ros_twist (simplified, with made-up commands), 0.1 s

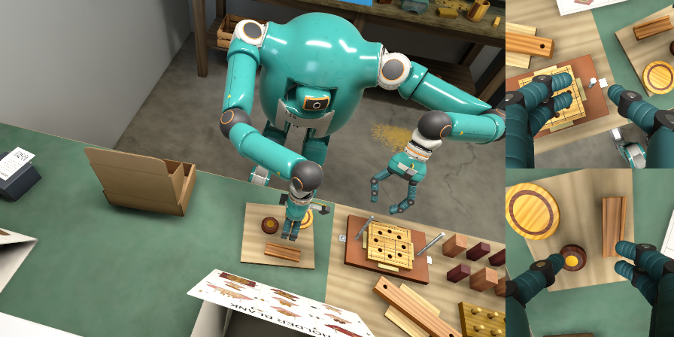R 560 26 129, 0 -1 -100, 100 2 0, 51, tips 0 -35 145, 12 34 146, -12 34 147. L 480 259 223, 47 -18 -86, -35 -94 0, 36, tips 0 27 145, 12 -26 146, -12 -26 146. Base. Camera 1023 -33 962, -60 -9 -80, -23 97 7

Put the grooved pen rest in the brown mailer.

right_twist: {linear: {x: 0.000, y: 0.000, z: 0.000}, angular: {x: 0.00, y: 0.00, z: 0.00}}
right_gripper: {position: 0.052}
right_thumb: {thumb_x: 0.000, thumb_y: 0.000, thumb_z: 0.000}
right_index: {index_x: 0.000, index_y: 0.000, index_z: 0.000}
right_middle: {middle_x: 0.000, middle_y: 0.000, middle_z: 0.000}
left_twist: {linear: {x: 0.000, y: 0.000, z: 0.000}, angular: {x: 0.00, y: 0.00, z: 0.00}}
left_gripper: {position: 0.036}
left_thumb: {thumb_x: 0.000, thumb_y: 0.000, thumb_z: 0.000}
left_index: {index_x: 0.000, index_y: 0.000, index_z: 0.000}
left_middle: {middle_x: 0.000, middle_y: 0.000, middle_z: 0.000}
cmd_vel: {linear: {x: 0.063, y: 0.084}, angular: {z: -0.01}}
